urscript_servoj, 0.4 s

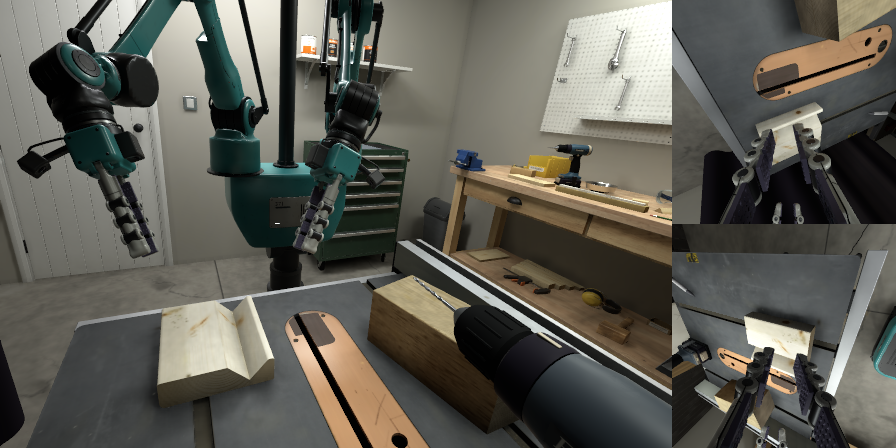R joints 32 35 133 29 78 62, 598 -395 151, 43 29 -86, -90 19 -39, 28. L joints -23 38 133 19 64 108, 626 -152 143, 30 -43 -85, 95 7 30, 26. Torso joints 259. Camera 1114 -334 358, -85 41 -34, 41 91 7
servoj([0.5662, 0.6049, 2.3293, 0.5071, 1.3576, 1.0755]) # right
rq_move(194) # right
servoj([-0.3987, 0.6705, 2.3142, 0.3248, 1.1092, 1.8880]) # left
rq_move(199) # left
set_torso([0.259])

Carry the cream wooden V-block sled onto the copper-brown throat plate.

servoj([0.4701, 0.8183, 2.3787, 0.3684, 1.2287, 1.0053]) # right
servoj([-0.5197, 0.8753, 2.3809, 0.1051, 0.9743, 1.9776]) # left
